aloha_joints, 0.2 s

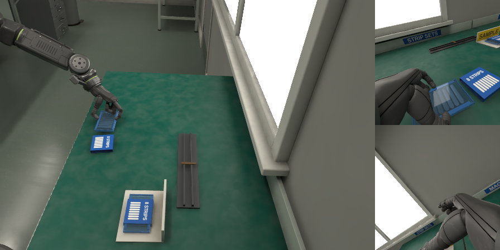R joints 46 42 -32 120 82 -37 74, 486 -30 322, -15 98 -10, 98 16 8, 81, tips 13 -10 103, 18 89 104, 3 90 105, -11 90 102, -24 88 86. L joints 87 132 -116 107 129 -30 -21, 240 540 21, 20 -44 -87, -90 -43 1, 35, tips 14 -7 95, 13 -71 95, 5 -38 52, -8 -36 47, -18 -35 43. Torso joints 650. Base. Camera 803 -89 630, -31 73 -61, 90 42 5
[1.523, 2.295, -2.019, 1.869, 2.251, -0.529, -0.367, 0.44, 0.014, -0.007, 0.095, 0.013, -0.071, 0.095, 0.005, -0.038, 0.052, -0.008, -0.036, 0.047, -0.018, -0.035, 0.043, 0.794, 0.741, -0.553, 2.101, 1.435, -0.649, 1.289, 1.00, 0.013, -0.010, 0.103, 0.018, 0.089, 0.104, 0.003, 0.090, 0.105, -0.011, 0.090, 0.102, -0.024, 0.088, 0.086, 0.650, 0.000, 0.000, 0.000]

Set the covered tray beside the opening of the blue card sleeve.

[1.530, 2.290, -2.037, 1.868, 2.248, -0.517, -0.372, 0.25, 0.014, -0.014, 0.095, 0.013, -0.064, 0.094, 0.005, -0.038, 0.053, -0.009, -0.036, 0.048, -0.018, -0.035, 0.043, 0.794, 0.741, -0.553, 2.101, 1.435, -0.649, 1.288, 1.00, 0.013, -0.010, 0.103, 0.018, 0.089, 0.104, 0.003, 0.090, 0.105, -0.011, 0.090, 0.102, -0.024, 0.088, 0.086, 0.650, 0.000, 0.000, 0.000]
